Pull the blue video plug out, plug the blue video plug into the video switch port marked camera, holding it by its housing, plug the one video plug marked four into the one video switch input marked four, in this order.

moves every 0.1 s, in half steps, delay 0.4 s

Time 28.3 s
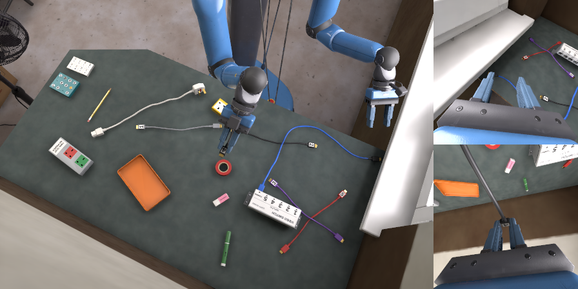C572 R504751331465564432589500454019e503774418 L641781362505564423400500494049e599779466

R628522488
R607556481503498499500
R577588474505498497500
R539612468506498495500
R510626468506498494500
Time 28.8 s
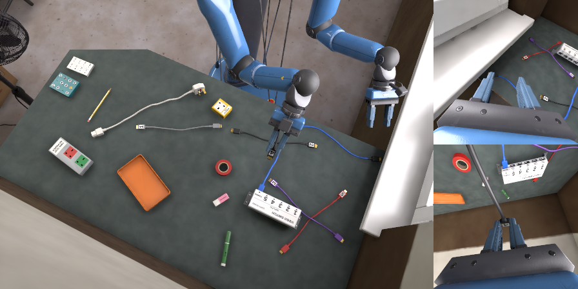C572 R545752329465564431590500456019e521767414 L641781362505564423400500494049e599779466

R493624468508498494500
R488614471508498494500
R487602475508500494500
R486590477508500496500
R487574481505500497500
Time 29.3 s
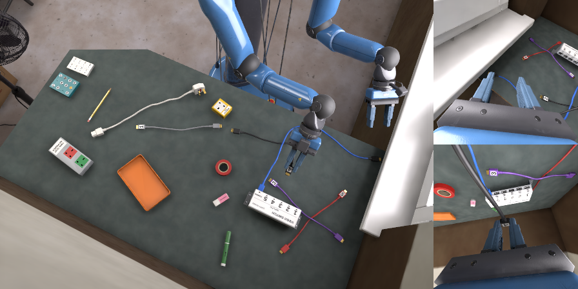C572 R560780321467567434590501456019e525765413 L641781362505564423400500494049e599779466

R488562484505500497500
R490548486503500497500
R491534489503500497500
R491520489
R493510487
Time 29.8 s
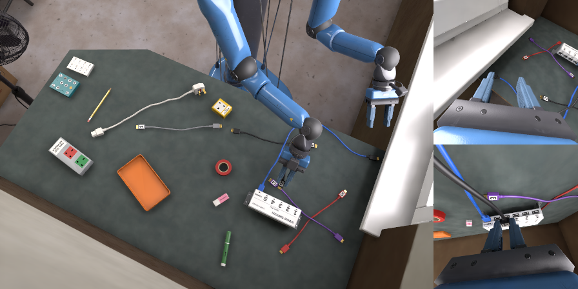C572 R557803315469572438590501456019e522765411 L641781362505564423400500494049e599779466

R493504487
R495500490
R495498494
R499498497
hold
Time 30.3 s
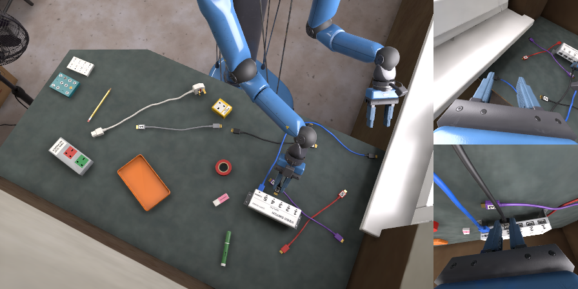C572 R555811311470574439590500456019e522764409 L641781362505564423400500494049e599779466

hold
hold
R499498497
R499498496
R497498495
R497498495
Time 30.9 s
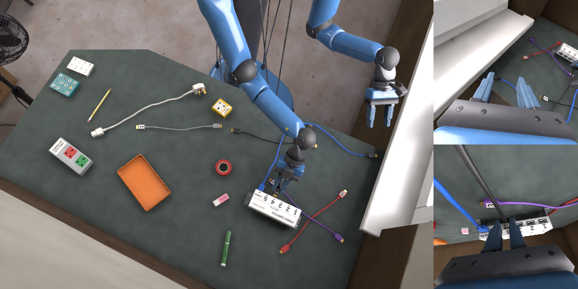C572 R554812310470574439590500456019e522764408 L641781362505564423400500494049e599779466

R497498495
R497500495
R497500495
R497500495
R496498492
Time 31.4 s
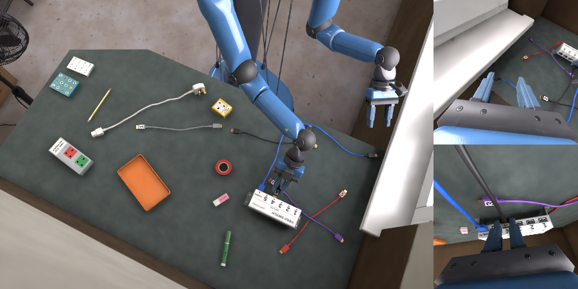C572 R554811309470574439590500456019e522763407 L641781362505564423400500494049e599779466

R495498490500500500500
R494498486
R491500482 L499500497
R491500481
R490500478
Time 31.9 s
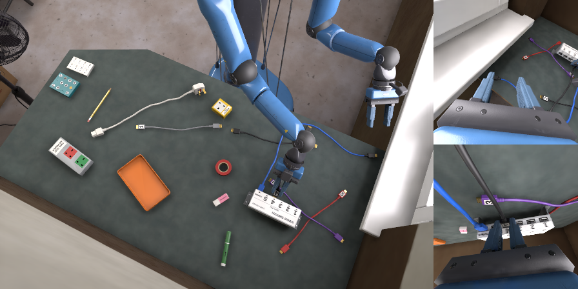C572 R553811308470574440590500456019e522763406 L641781362505564423400500494049e599779466

hold
R493498483
hold
hold
R495500490
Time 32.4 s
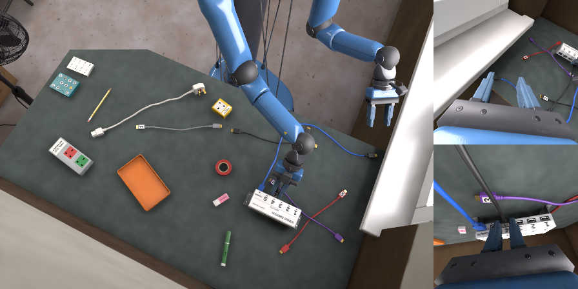C572 R553811306470575441590501456019e522762404 L641780362505564423400500494049e599779466

R499498497
R500498500
R501498504
R501498504
hold
hold
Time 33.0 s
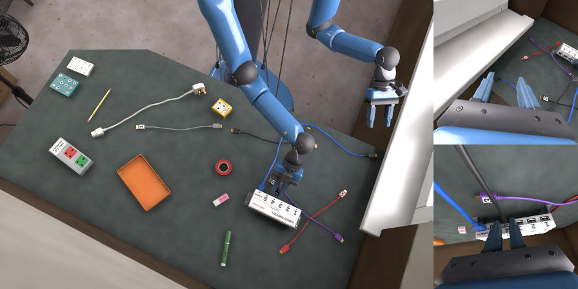C572 R553811306470575440590500456019e522762405 L641781361504564423400500494049e599779466

R499498502
hold
hold
R501498503
R501498503500500500517
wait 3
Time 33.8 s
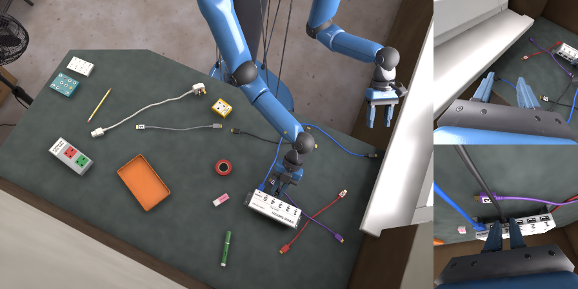C572 R553811306470574440590500456019e522762405 L641781361505564423400500494049e599779466

hold
hold
R501494503
R503482509
R508464515
R510442520
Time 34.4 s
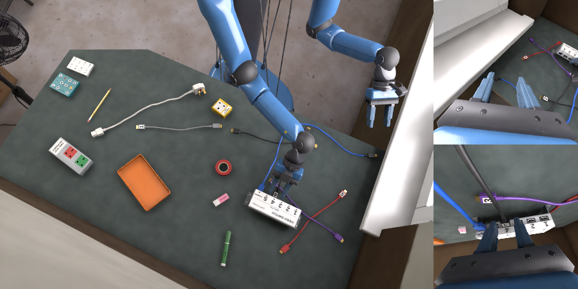C572 R553811307470574439590500456036e522762405 L641781362505564423400500494049e599779466

R513426525500500500505
R513416531
R515412532500500500512
R516422530
R513440525500502500509
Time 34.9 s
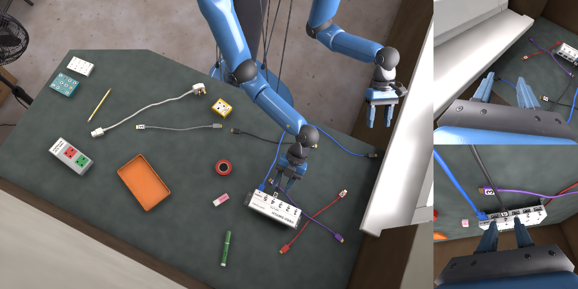C572 R555801310471574439590500456036e522764407 L641781362505564423400500494049e599779466

R509458518
R503474509
hold
hold
R500500500
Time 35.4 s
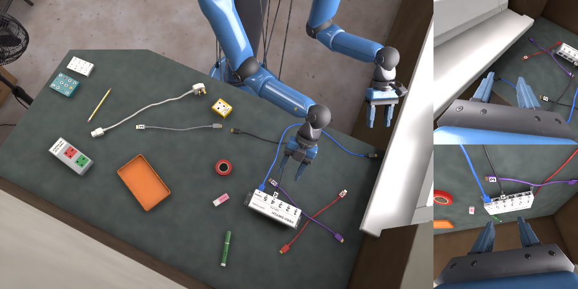C572 R559782318471574439590499456050e524764410 L641781362505564423400500494049e599779466

hold
hold
hold
hold
hold
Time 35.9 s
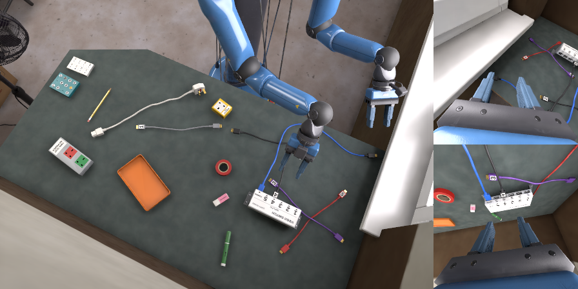C572 R559779319471574439590500456050e525763409 L641781362505564423400500494049e599779466

hold
hold
hold
hold
hold
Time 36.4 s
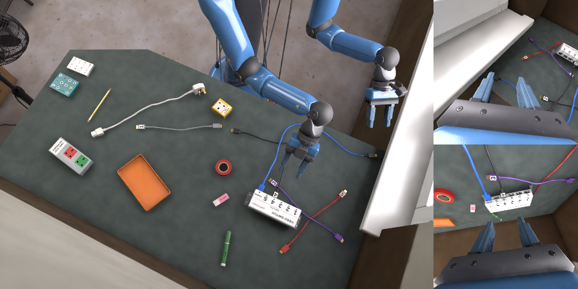C572 R559779319471574439590500456050e525763409 L641781362505564423400500494049e599779466

done
